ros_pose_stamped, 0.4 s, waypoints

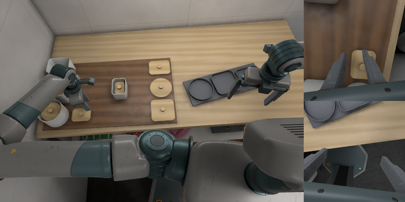R 381 -59 225, 0 0 -100, 0 -100 0, 128. L 283 633 71, 0 -1 -100, -88 -47 0, 38. Base. Camera -28 209 922, 42 13 -90, 22 -97 -4
right_pose: {position: {x: 0.3814, y: -0.0591, z: 0.2247}, orientation: {x: 1.000, y: 0.000, z: -0.001, w: 0.001}}
right_gripper: {position: 0.1280}
left_pose: {position: {x: 0.2828, y: 0.6330, z: 0.0709}, orientation: {x: 0.858, y: -0.513, z: 0.003, w: 0.003}}
left_gripper: {position: 0.0385}
base: {forward: 0.0000, left: 0.0000, turn_left: 0.000}

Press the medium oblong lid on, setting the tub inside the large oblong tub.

right_pose: {position: {x: 0.3816, y: -0.0591, z: 0.2245}, orientation: {x: 1.000, y: 0.000, z: -0.001, w: 0.001}}
left_pose: {position: {x: 0.2435, y: 0.6687, z: 0.0454}, orientation: {x: 0.862, y: -0.507, z: -0.001, w: 0.001}}
base: {forward: -0.0001, left: 0.0000, turn_left: 0.000}
